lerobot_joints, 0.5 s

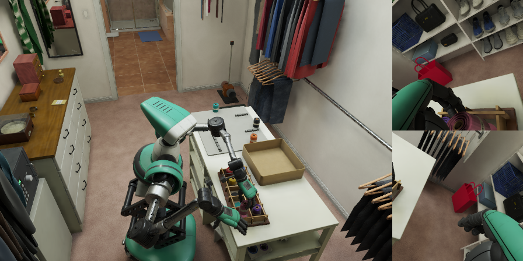R joints -60 77 116 108 96 -95 6, 378 -491 284, 0 0 -100, 100 0 0, 96, tips 15 -12 123, 21 106 124, 4 106 125, -13 107 122, -28 104 102. L joints 116 -6 -93 75 82 -58 38, 489 -249 128, 0 0 -100, -65 76 0, 30, tips 15 -22 124, 24 -66 126, 7 -67 125, -10 -40 64, -21 -39 58. Torso joints 167. Base. Camera 254 -1175 1293, -1 80 -60, 100 2 0
{"right_j1.pos": -60.2, "right_j2.pos": 76.6, "right_j3.pos": 116.3, "right_j4.pos": 108.1, "right_j5.pos": 96.5, "right_j6.pos": -94.9, "right_j7.pos": 6.1, "right_grip.pos": 100, "right_thumb_x.pos": 15.0, "right_thumb_y.pos": -12.0, "right_thumb_z.pos": 123.1, "right_index_x.pos": 21.1, "right_index_y.pos": 105.7, "right_index_z.pos": 124.2, "right_middle_x.pos": 4.0, "right_middle_y.pos": 106.3, "right_middle_z.pos": 125.3, "right_ring_x.pos": -12.5, "right_ring_y.pos": 106.7, "right_ring_z.pos": 121.6, "right_little_x.pos": -28.2, "right_little_y.pos": 104.4, "right_little_z.pos": 102.2, "left_j1.pos": 115.8, "left_j2.pos": -6.1, "left_j3.pos": -92.7, "left_j4.pos": 75.5, "left_j5.pos": 81.7, "left_j6.pos": -58.5, "left_j7.pos": 37.9, "left_grip.pos": 31, "left_thumb_x.pos": 15.2, "left_thumb_y.pos": -22.0, "left_thumb_z.pos": 124.3, "left_index_x.pos": 23.7, "left_index_y.pos": -66.3, "left_index_z.pos": 125.9, "left_middle_x.pos": 6.5, "left_middle_y.pos": -66.8, "left_middle_z.pos": 125.3, "left_ring_x.pos": -10.0, "left_ring_y.pos": -40.2, "left_ring_z.pos": 64.4, "left_little_x.pos": -21.1, "left_little_y.pos": -39.0, "left_little_z.pos": 58.5, "t1.pos": 167.5, "forward.pos": 0.0, "left.pos": 0.0, "turn_left.pos": 0.0}

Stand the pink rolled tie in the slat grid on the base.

{"right_j1.pos": -60.1, "right_j2.pos": 76.6, "right_j3.pos": 116.5, "right_j4.pos": 108.1, "right_j5.pos": 96.5, "right_j6.pos": -95.1, "right_j7.pos": 6.1, "right_grip.pos": 100, "right_thumb_x.pos": 14.9, "right_thumb_y.pos": -12.0, "right_thumb_z.pos": 123.1, "right_index_x.pos": 21.1, "right_index_y.pos": 105.6, "right_index_z.pos": 124.3, "right_middle_x.pos": 3.9, "right_middle_y.pos": 106.3, "right_middle_z.pos": 125.3, "right_ring_x.pos": -12.6, "right_ring_y.pos": 106.7, "right_ring_z.pos": 121.6, "right_little_x.pos": -28.2, "right_little_y.pos": 104.3, "right_little_z.pos": 102.2, "left_j1.pos": 112.6, "left_j2.pos": -6.3, "left_j3.pos": -93.6, "left_j4.pos": 78.3, "left_j5.pos": 73.7, "left_j6.pos": -58.7, "left_j7.pos": 41.5, "left_grip.pos": 28, "left_thumb_x.pos": 15.3, "left_thumb_y.pos": -23.5, "left_thumb_z.pos": 123.8, "left_index_x.pos": 23.6, "left_index_y.pos": -65.5, "left_index_z.pos": 125.7, "left_middle_x.pos": 6.5, "left_middle_y.pos": -65.9, "left_middle_z.pos": 124.7, "left_ring_x.pos": -10.1, "left_ring_y.pos": -40.3, "left_ring_z.pos": 63.9, "left_little_x.pos": -21.1, "left_little_y.pos": -39.1, "left_little_z.pos": 58.2, "t1.pos": 166.8, "forward.pos": 0.0, "left.pos": 0.0, "turn_left.pos": 0.0}
